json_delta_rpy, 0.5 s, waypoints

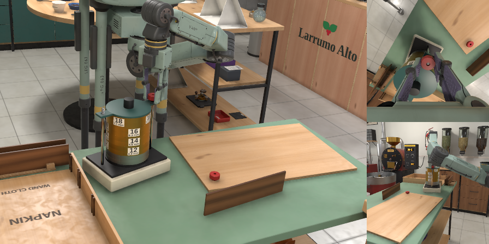R 659 -153 237, 0 0 -100, 77 63 0, 29. Base. Camera 1925 -720 805, -80 43 -42, 44 90 8

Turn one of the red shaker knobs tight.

{"arm": {"position": {"x": 0.1, "y": 0.1, "z": 0.0}, "rotation": {"roll": 0.0, "pitch": 0.0, "yaw": 20.3}, "grip": 0.35}, "base": {"forward": -0.1, "left": 0.1, "turn_left": 0.0}}
